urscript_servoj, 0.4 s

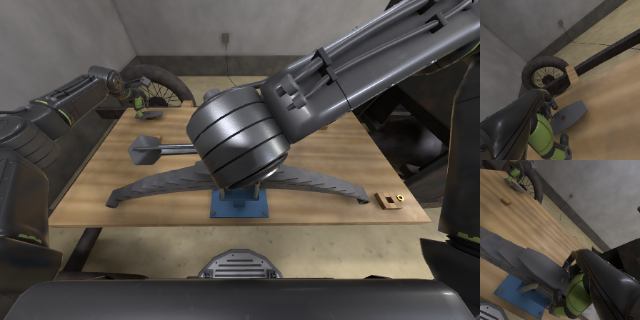R joints 126 11 -89 132 90 -94 118, 297 2 178, 1 -8 -100, 100 0 1, 23, tips 16 21 106, 16 74 108, 6 45 63, -10 43 56, -22 42 51. L joints 88 41 -91 46 79 -51 20, 695 409 38, 0 0 -100, -98 -18 0, 33, tips 15 -14 109, 15 -80 110, 6 -43 74, -10 -40 66, -21 -39 59. Torso joints 305. Base. Head 0 52. Camera 98 2 467, 61 0 -79, 0 -100 0
servoj([2.1946, 0.1994, -1.5593, 2.2977, 1.5785, -1.6491, 2.0537]) # right
rq_move(194) # right
set_thumb([0.016, 0.021, 0.106]) # right
set_index([0.016, 0.074, 0.108]) # right
set_middle([0.006, 0.045, 0.063]) # right
set_ring([-0.010, 0.043, 0.056]) # right
set_little([-0.022, 0.042, 0.051]) # right
servoj([1.5293, 0.7078, -1.5962, 0.7972, 1.3779, -0.8889, 0.3480]) # left
rq_move(167) # left
set_thumb([0.015, -0.014, 0.109]) # left
set_index([0.015, -0.080, 0.110]) # left
set_middle([0.006, -0.043, 0.074]) # left
set_ring([-0.010, -0.040, 0.066]) # left
set_little([-0.021, -0.039, 0.059]) # left
set_torso([0.305])
set_base([0.000, 0.000, 0.0000])
set_head([-0.0036, 0.9080])

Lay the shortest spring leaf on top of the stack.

servoj([2.1716, 0.1916, -1.5866, 2.3272, 1.5330, -1.6344, 2.0993]) # right
rq_move(235) # right
set_thumb([0.017, 0.039, 0.100]) # right
set_index([0.019, 0.055, 0.100]) # right
rq_move(166) # left
set_index([0.015, -0.081, 0.111]) # left
